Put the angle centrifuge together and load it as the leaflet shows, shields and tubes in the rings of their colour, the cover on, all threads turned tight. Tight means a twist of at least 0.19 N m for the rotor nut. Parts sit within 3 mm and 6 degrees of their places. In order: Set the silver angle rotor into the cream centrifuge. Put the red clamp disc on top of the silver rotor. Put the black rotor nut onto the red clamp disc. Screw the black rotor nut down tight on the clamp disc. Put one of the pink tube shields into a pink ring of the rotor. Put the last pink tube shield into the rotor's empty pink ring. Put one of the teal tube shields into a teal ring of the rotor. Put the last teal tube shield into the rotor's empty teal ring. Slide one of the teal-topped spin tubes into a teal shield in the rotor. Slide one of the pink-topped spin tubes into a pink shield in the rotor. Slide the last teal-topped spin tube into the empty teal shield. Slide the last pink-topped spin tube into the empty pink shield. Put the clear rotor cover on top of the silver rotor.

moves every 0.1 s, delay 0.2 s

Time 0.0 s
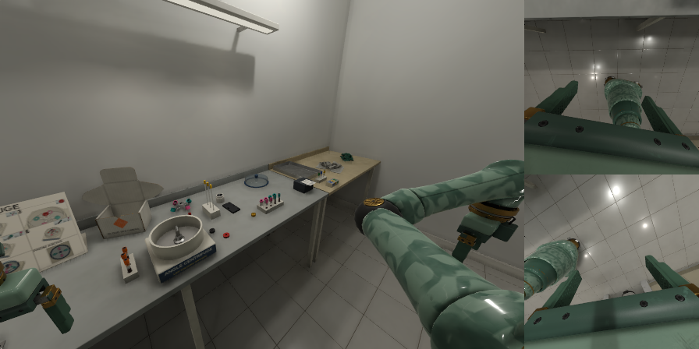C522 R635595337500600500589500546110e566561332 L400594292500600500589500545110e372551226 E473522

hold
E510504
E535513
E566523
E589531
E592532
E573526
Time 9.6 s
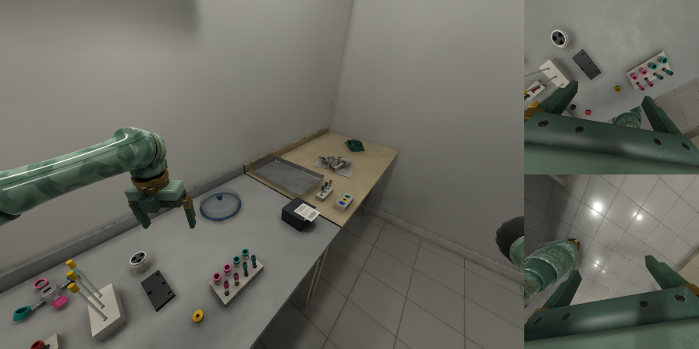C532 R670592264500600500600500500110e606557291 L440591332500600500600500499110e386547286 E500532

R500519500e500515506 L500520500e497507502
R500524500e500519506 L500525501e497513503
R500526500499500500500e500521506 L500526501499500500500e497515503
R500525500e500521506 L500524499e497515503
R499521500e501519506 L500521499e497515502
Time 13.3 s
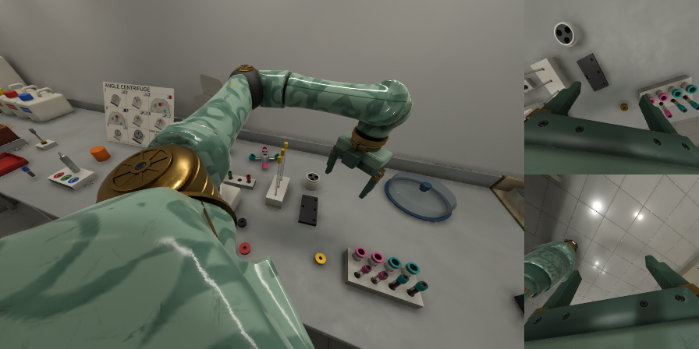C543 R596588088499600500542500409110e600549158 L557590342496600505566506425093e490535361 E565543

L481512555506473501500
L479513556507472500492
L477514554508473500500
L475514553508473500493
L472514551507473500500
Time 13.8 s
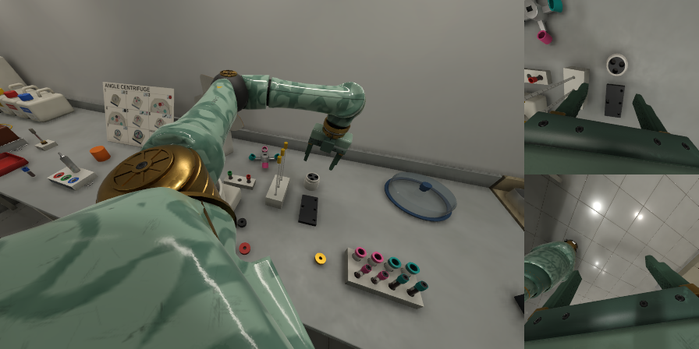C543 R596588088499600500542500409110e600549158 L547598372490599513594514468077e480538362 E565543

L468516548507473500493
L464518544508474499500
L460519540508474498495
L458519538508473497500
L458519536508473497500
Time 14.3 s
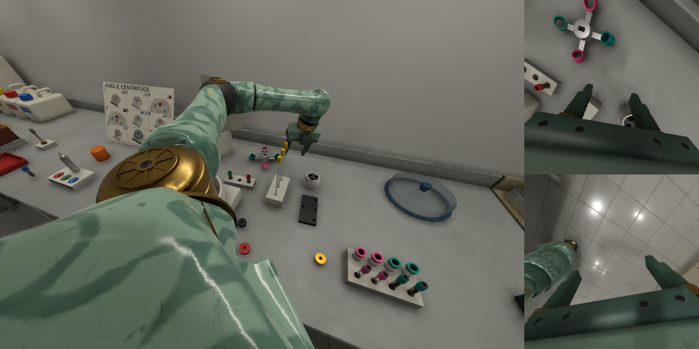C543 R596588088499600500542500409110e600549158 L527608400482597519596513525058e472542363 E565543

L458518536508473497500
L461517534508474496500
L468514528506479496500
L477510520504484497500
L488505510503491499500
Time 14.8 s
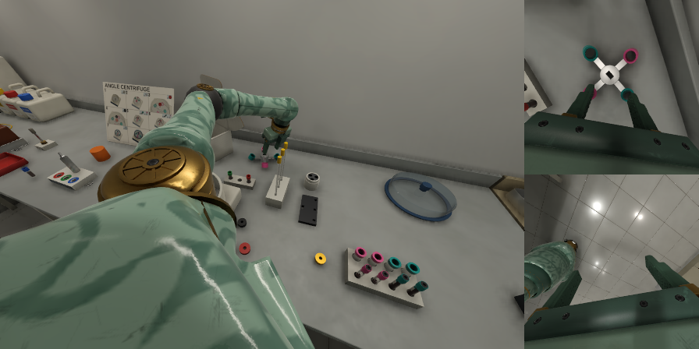C543 R596588088499600500542500409110e600549158 L508617416479595521577503564058e464545362 E565543

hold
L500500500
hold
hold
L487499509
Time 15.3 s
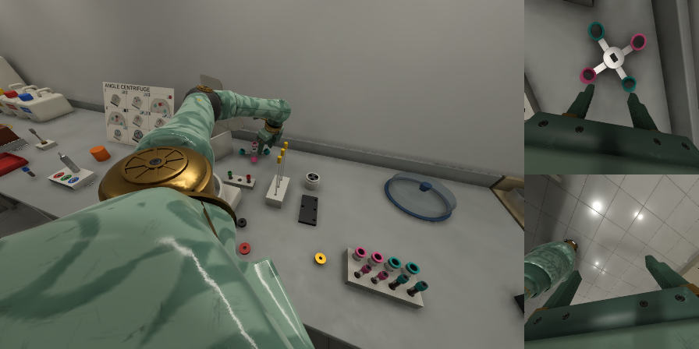C543 R596588088499600500542500409110e600549158 L505618419478595522572500570058e464545362 E565543

L475499519500500499500
L470499522500499499500
L473499520
L485499512
L495500504
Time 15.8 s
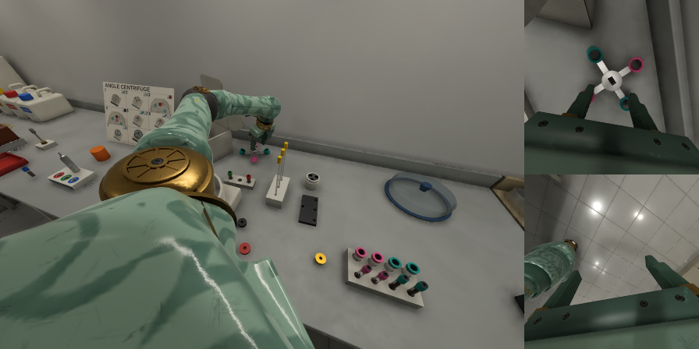C543 R596588088499600500542500409110e600549158 L494618428479595522571500570058e462546362 E565543

hold
hold
L500509500
L500519500500499500500
L499522500e511503502
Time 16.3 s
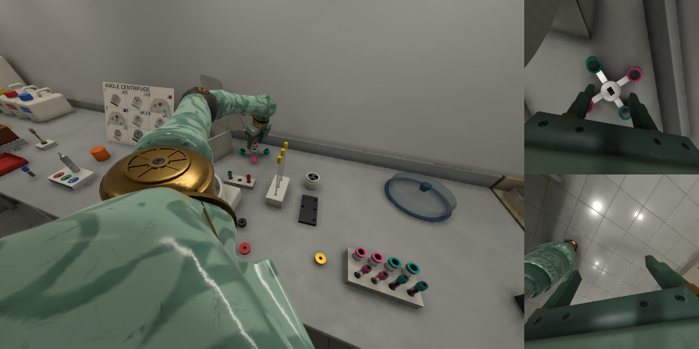C543 R596588088499600500542500409110e600549158 L493620429479595522571500570058e462546362 E565543

L499519500e510503502
L500512500500500500500
L499507499500500500476
L500502499500500500500
hold
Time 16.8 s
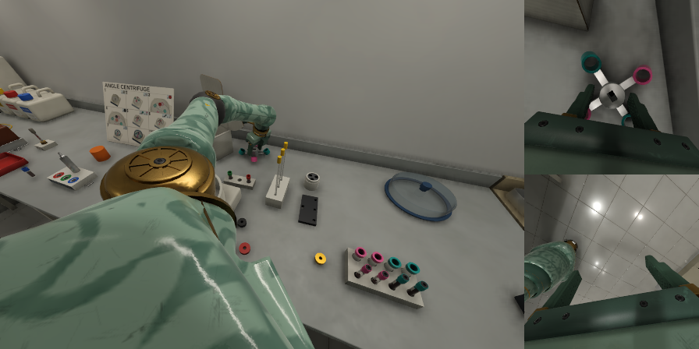C543 R596588088499600500542500409110e600549158 L493628429478595522571500571050e466548362 E565543

L500500500
L500498500
L502487498500500499492
L505476494499500498500
L514473480495500492500
L521474467491500486500
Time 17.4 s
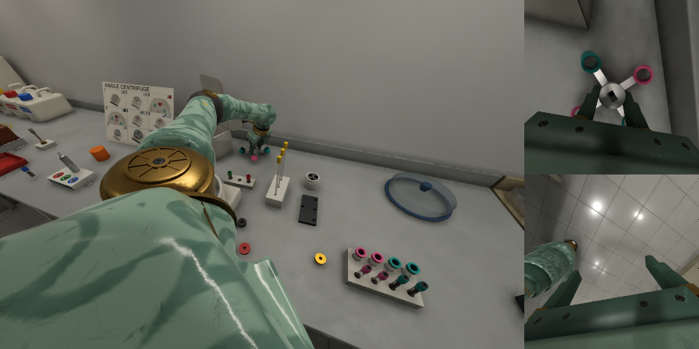C543 R596588088499600500542500409110e600549158 L494624428479596521571500571040e463546362 E565543

L510473459491501487500
L494471456492501490500
L481471457494500492500
L474472459495500494500
L469473462496500495500
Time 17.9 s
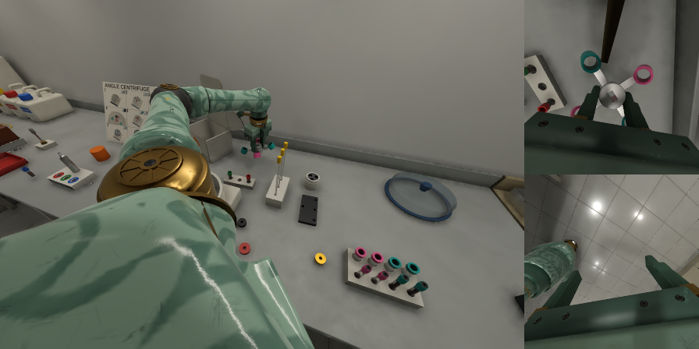C543 R596588088499600500542500409110e600549158 L495609407500600509571494570040e441543356 E565543

L465474467497500496500e459504472
L457478479500500502500e467504474
L451482493504499508500e474500477
L448484508506499511500e482496483
L448484519507499512500e489496489
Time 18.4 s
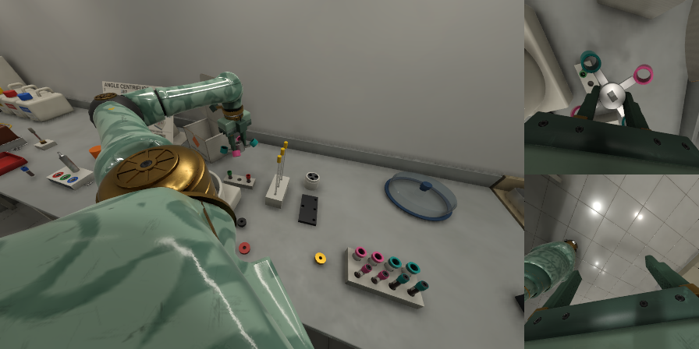C543 R596587088500600500542500409110e600548158 L474596394500600508571494571040e419543341 E565543

L452483526507500512500e495497495
L457483527507500511500e498498498
L466486523505499509500e500499500
L475489517504499507500
L486493509
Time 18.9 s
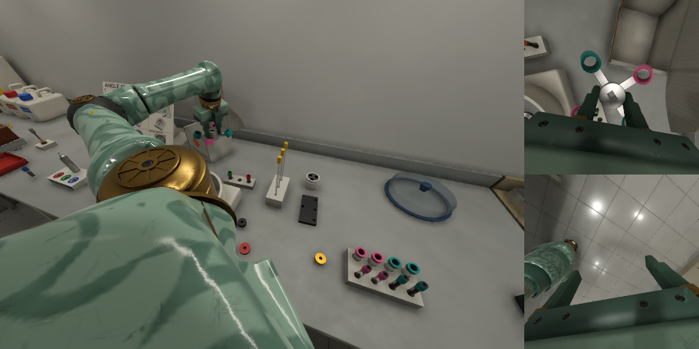C543 R596588088499600500542500409110e600549158 L451589406481596520570499571040e417543338 E565543

hold
hold
hold
B501499501
B504495505
B508489510
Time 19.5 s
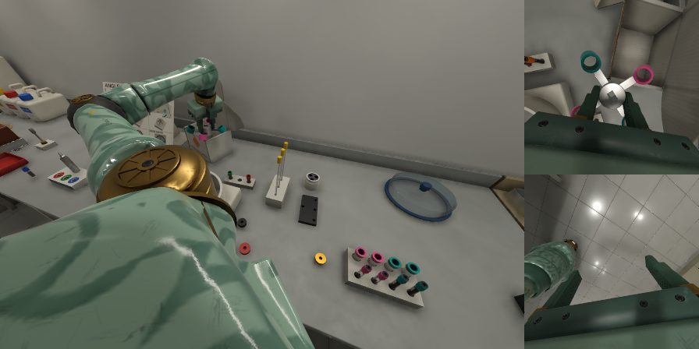C543 R596588088499600500542500409110e600549158 L447587408478595521570500571040e417542338 E565543

B512483515
B516478519
B520473524
B524468529
L501499500 B527465532
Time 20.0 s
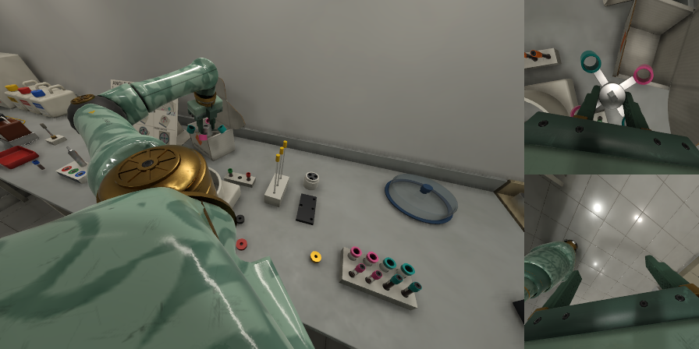C543 R596588088500600500542500409110e603549158 L447587408478595521570500571040e417542337 E565543

B530462535
B532458537
B533456539
B534456540
B535455542
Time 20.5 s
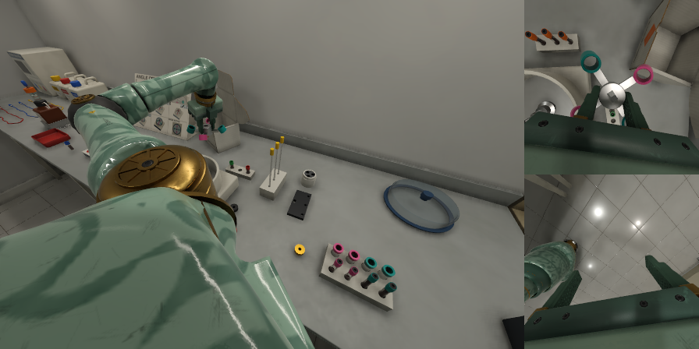C543 R596588088499600500542500409110e600549158 L447587408478595521570500571040e417542338 E565543

B535455541
B534456540
B532458538
B530460536
B528463534
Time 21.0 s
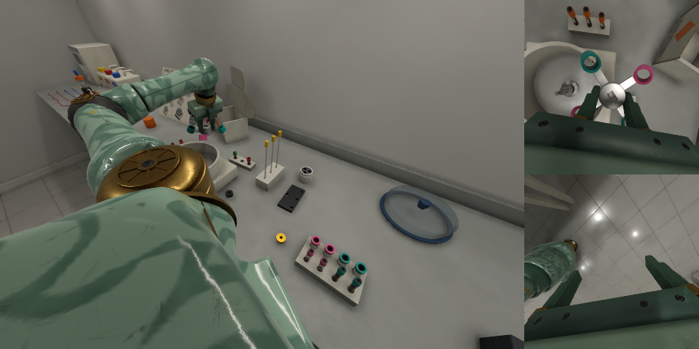C543 R596588088499600500542501409110e603549159 L447587408478595522570500571040e417542336 E565543

B525467530
B523470527
B519475522
B514481517
B510486512
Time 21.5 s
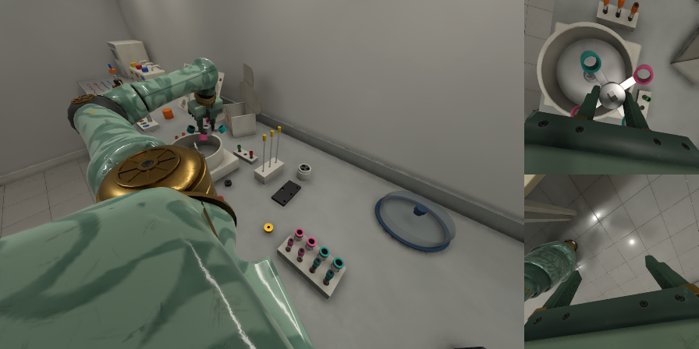C543 R596588088499600500542501409110e601549158 L447587408478595521570500571040e417542337 E565543

B506491508
hold
hold
hold
hold
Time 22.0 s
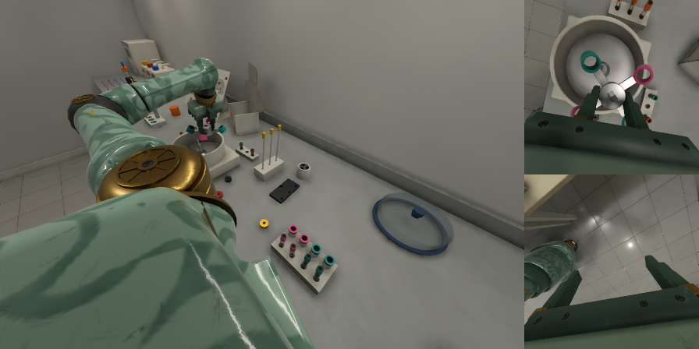C543 R596588088499600500542501409110e600549158 L447587408478595521570500571040e416542339 E565543

hold
hold
hold
L496500500499507500500
L492500501499515499500
